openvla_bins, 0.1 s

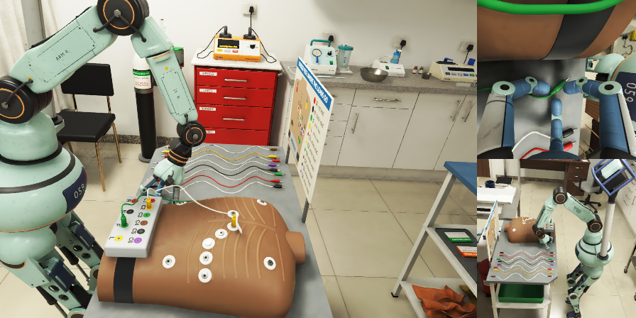R -257 137 967, -47 86 17, -83 -50 24, 25, tips 0 -20 133, 18 10 133, -18 10 133. Base. Camera 631, 6 -86 -50

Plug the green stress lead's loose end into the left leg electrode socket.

127 129 128 128 128 128 45 128 128 128 128 128 128 128 128 128 128 128 128
